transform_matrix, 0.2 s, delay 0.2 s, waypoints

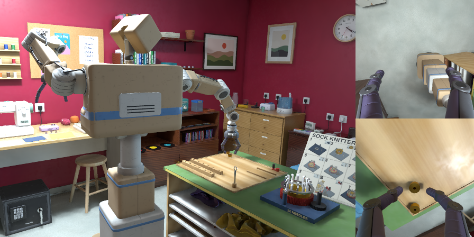R 141 -735 821, 0 1 -100, 50 86 1, 49, tips 0 -33 146, 0 32 146. L 454 279 1163, 0 0 -100, 0 -100 0, 126, tips 0 75 146, 0 -74 147. Base. Camera -1260 478 1380, 85 -49 -19, -50 -87 2
right matrix: -0.864 0.504 0.002 0.141 0.504 0.864 0.008 -0.735 0.003 0.008 -1.000 0.821; gripper: 0.049; thumb: 0.000 -0.033 0.146; index: 0.000 0.032 0.146
left matrix: 1.000 0.000 -0.003 0.454 0.000 -1.000 0.002 0.279 -0.003 -0.002 -1.000 1.163; gripper: 0.126; thumb: 0.000 0.075 0.146; index: 0.000 -0.074 0.147
base: 0.000 0.000 0.000

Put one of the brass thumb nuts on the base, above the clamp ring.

right matrix: -0.864 0.504 0.004 0.142 0.504 0.864 0.003 -0.736 -0.001 0.005 -1.000 0.804; index: 0.000 0.033 0.146
left matrix: 1.000 0.000 -0.002 0.454 0.000 -1.000 0.001 0.279 -0.002 -0.001 -1.000 1.163
